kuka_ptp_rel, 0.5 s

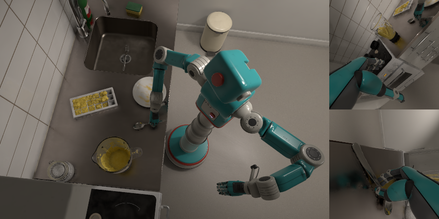R joints 8 64 -48 114 41 -27 -24, 270 -166 16, 32 -14 -94, 41 91 0, 7, tips 10 22 82, 16 40 83, 4 39 83, -6 26 44, -14 26 39. L joints 63 108 -48 120 120 -64 -25, 248 272 282, 0 0 -100, -77 64 0, 63, tips 10 8 81, 14 -69 82, 3 -70 83, -8 -70 80, -19 -69 68. Torso joints 495. Camera 484 107 1153, -26 -24 -94, -77 63 5

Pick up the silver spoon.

R: PTP_REL {A1 0.00, A2 -0.11, A3 -0.01, A4 0.00, A5 -0.13, A6 -0.08, A7 0.07}
R: GRIP(0.0)
R: SET_thumb({thumb_x 0.7, thumb_y 7.8, thumb_z -2.6})
R: SET_index({index_x -0.9, index_y -4.3, index_z -0.9})
R: SET_middle({middle_x 0.1, middle_y -3.1, middle_z -1.0})
R: SET_ring({ring_x 0.1, ring_y 0.5, ring_z -1.6})
R: SET_little({little_x -0.4, little_y 0.0, little_z -1.9})
